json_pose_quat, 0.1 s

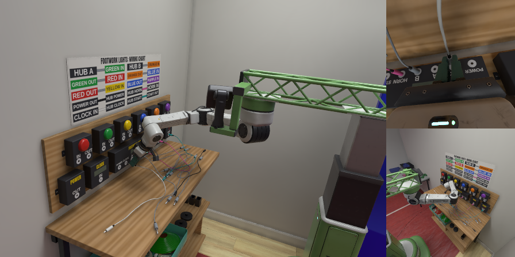R 904 65 110, 52 0 -86, 0 100 0, 11. Base. Camera 210 1095 753, 33 -89 -33, -92 -37 9
{"arm": {"position": [0.904, 0.065, 0.110], "rotation": [0.268, -0.002, 0.963, 0.000], "gripper": 0.011}, "base": [0.000, 0.000, 0.000]}

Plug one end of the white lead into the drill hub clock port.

{"arm": {"position": [0.905, 0.065, 0.110], "rotation": [0.269, -0.002, 0.963, 0.000], "gripper": 0.000}}
